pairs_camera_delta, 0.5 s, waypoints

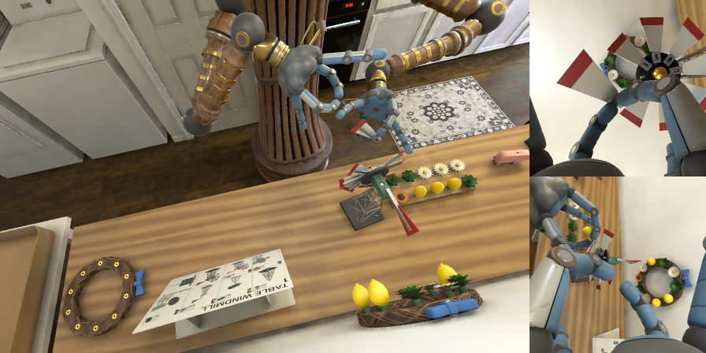R 196 -198 637, 84 50 21, -35 79 -50, 17, tips 0 -19 163, 146 0 158, 0 18 163, -146 0 157. L 342 -121 748, -21 88 -42, -39 32 86, 7, tips 0 13 164, 138 0 163, 0 -14 164, -139 0 162. Base. Camera 1754, -9 -46 -88

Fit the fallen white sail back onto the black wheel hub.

R: position x=+0 y=+0 z=+0 grip=+1 thumb thumb_x=+0 thumb_y=+0 thumb_z=+0 index index_x=+0 index_y=+0 index_z=+0 middle middle_x=+0 middle_y=+0 middle_z=-1 ring ring_x=+0 ring_y=+0 ring_z=+0 | L: position x=-6 y=+13 z=+13 rotation rx=+3.4 ry=-21.7 rz=-0.7 grip=-7 thumb thumb_x=+0 thumb_y=-7 thumb_z=-5 index index_x=+0 index_y=+0 index_z=+0 middle middle_x=+0 middle_y=+10 middle_z=-7 ring ring_x=+0 ring_y=+0 ring_z=+0 | base forward=+0 left=+0 turn_left=+0.0
